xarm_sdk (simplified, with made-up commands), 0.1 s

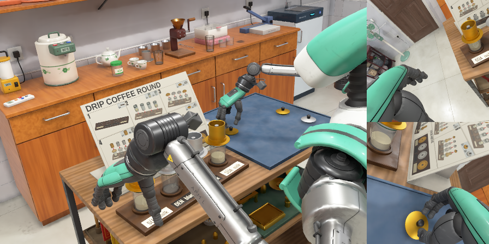R 574 -292 50, 0 -1 -100, 60 80 -1, 25, tips 15 27 124, 24 67 125, 7 67 126, -10 40 66, -21 39 59. L 349 447 243, 0 0 -100, -100 1 0, 96, tips 15 12 123, 21 -106 124, 4 -106 125, -13 -107 122, -28 -104 102. Base. Camera -84 818 685, 56 -70 -43, -80 -60 -7
right.set_servo_cartesian([574.5, -291.9, 50.5, -179.7, 0.0, 142.9])
right.set_gripper_position(223)
right.move_thumb(15.0, 26.7, 123.8)
right.move_index(23.7, 66.8, 125.2)
right.move_middle(6.5, 67.0, 125.5)
right.move_ring(-10.3, 40.3, 65.9)
right.move_little(-21.0, 39.1, 59.3)
left.set_servo_cartesian([349.4, 446.7, 243.3, -179.8, 0.0, -90.5])
left.set_gripper_position(850)
left.move_thumb(15.1, 12.0, 123.1)
left.move_index(21.1, -105.7, 124.2)
left.move_middle(4.0, -106.3, 125.3)
left.move_ring(-12.5, -106.8, 121.6)
left.move_little(-28.1, -104.4, 102.2)
base.move(0.0, 0.0, 0.0)

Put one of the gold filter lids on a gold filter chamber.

right.set_servo_cartesian([574.6, -291.9, 40.1, -179.7, 0.1, 142.9])
right.set_gripper_position(186)
right.move_thumb(15.0, 29.7, 123.8)
right.move_index(23.7, 66.2, 125.2)
right.move_middle(6.5, 64.7, 124.7)
right.move_ring(-10.3, 40.3, 63.9)
right.move_little(-21.0, 39.1, 57.3)
left.set_servo_cartesian([349.5, 446.8, 243.3, -179.8, 0.0, -90.5])
